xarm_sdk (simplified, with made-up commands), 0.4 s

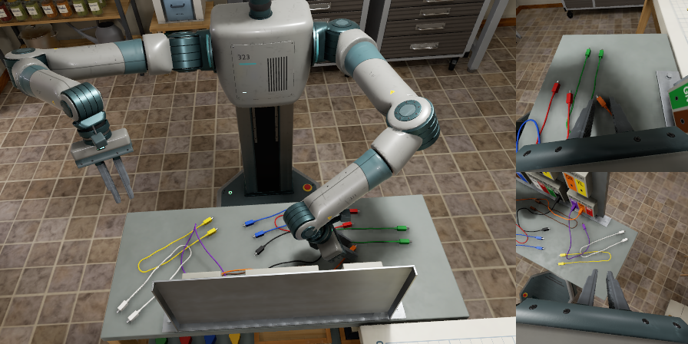R 528 -384 226, 29 10 -95, 34 -94 0, 22. L 610 203 22, -13 56 -82, 98 22 0, 35. Base. Camera 1130 -25 1002, -64 -1 -77, 4 100 -5
right.set_servo_cartesian([527.7, -384.3, 226.1, 180.0, -17.9, 19.8])
right.set_gripper_position(144)
left.set_servo_cartesian([610.3, 203.3, 21.6, -180.0, -35.1, 102.5])
left.set_gripper_position(230)
base.move(0.0, 0.0, 0.0)

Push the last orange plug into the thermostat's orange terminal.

right.set_servo_cartesian([527.3, -384.1, 226.2, 180.0, -17.9, 19.8])
left.set_servo_cartesian([610.4, 203.5, 18.2, -180.0, -35.2, 102.5])
left.set_gripper_position(0)
